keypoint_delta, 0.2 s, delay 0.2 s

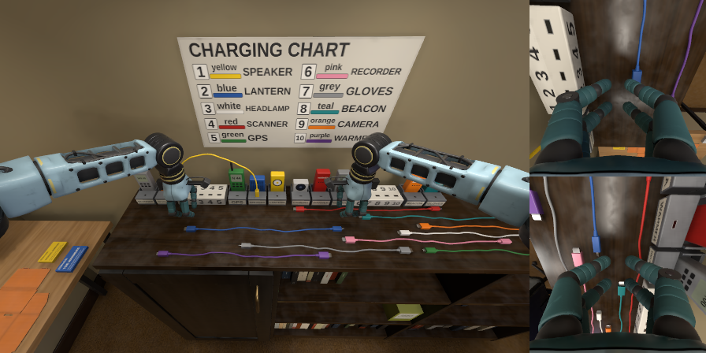R 249 516 402, 0 100 0, -1 0 100, 18, tips 18 -17 131, 19 18 131, -19 17 131, -19 -17 131. L -241 513 401, -2 100 0, 0 0 -100, 16, tips 19 16 131, 19 -16 131, -19 -16 131, -19 15 131. Base. Head 0 43. Camera 576, 0 69 73, 100 1 0

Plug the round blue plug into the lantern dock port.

R490494492502500498502500507t500500500i500501500r500499500 L490498492502500502502500502t500500499i500500500m500499500r500500500 B501500500 E500500
